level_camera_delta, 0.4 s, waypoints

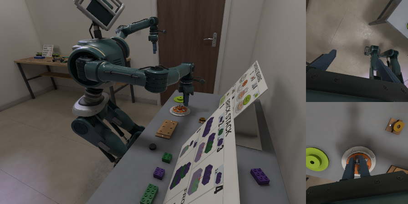R 166 439 817, 0 100 0, 11 0 -99, 14. L 4 215 1311, 0 100 0, -7 0 -100, 110. Base. Camera 490, -3 46 89, 100 6 0

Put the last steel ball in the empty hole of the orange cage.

R499521499500500500486 B500500500
